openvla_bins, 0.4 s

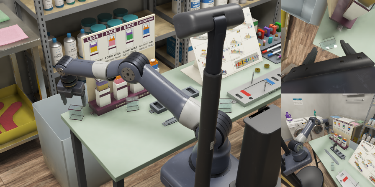R -296 42 1916, 5 70 72, 98 11 -18, 80. Base. Camera 1245, -2 -81 -59

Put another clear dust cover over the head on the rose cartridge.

128 131 131 128 129 128 186 128 128 128
